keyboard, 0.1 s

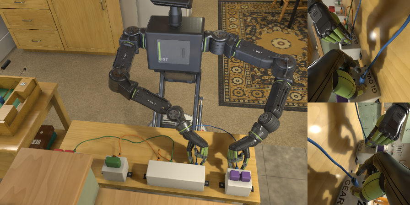R 119 997 599, -12 72 -69, 98 -3 -21, 14, tips 14 26 125, 15 67 126, 6 43 72, -10 40 64, -21 39 58. L 278 998 570, -12 70 -71, 99 3 -13, 15, tips 14 -26 124, 15 -68 126, 6 -44 72, -10 -40 63, -22 -39 56. Base. Camera 1047, -5 72 69, 100 6 0

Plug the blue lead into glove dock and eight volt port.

R> d1 r8 w8 middle 0 -1 1 L> d1 r8 w9 x1 middle -1 0 1 ring 0 1 -1
